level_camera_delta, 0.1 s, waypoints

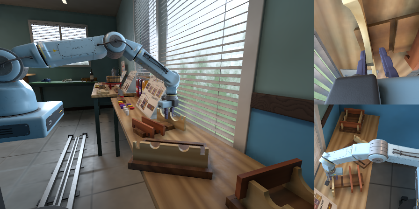R 76 243 840, 0 100 0, -81 0 -59, 28. Camera 1025, 0 21 98, 100 0 0

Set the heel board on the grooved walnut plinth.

R500499500500499500472
